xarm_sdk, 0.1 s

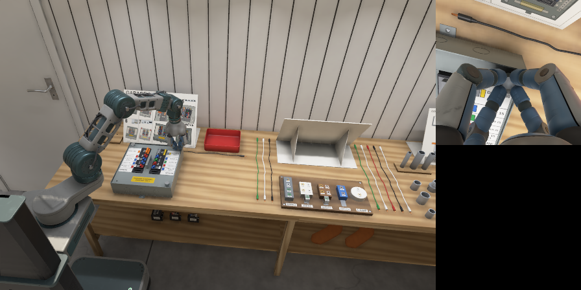R 566 -385 893, 0 0 -100, -51 -86 1, 15, tips 0 -17 158, 16 0 157, 0 17 158, -17 0 158. Base. Camera -635 -696 1939, 76 6 -65, 9 -100 1
arm.set_servo_cartesian([566.1, -385.2, 893.0, 179.7, 0.1, -30.3])
arm.set_gripper_position(79)
arm.move_thumb(0.0, -16.6, 157.8)
arm.move_index(16.4, 0.0, 157.4)
arm.move_middle(0.0, 17.2, 157.7)
arm.move_ring(-16.9, 0.0, 157.7)
base.move(0.0, 0.0, 0.0)

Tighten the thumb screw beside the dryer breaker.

arm.set_servo_cartesian([566.0, -385.4, 890.0, 179.7, 0.1, -58.8])
arm.set_gripper_position(63)
arm.move_thumb(0.0, -15.3, 157.2)
arm.move_index(16.1, 0.0, 157.3)
arm.move_middle(0.0, 16.1, 157.6)
arm.move_ring(-15.7, 0.0, 157.6)
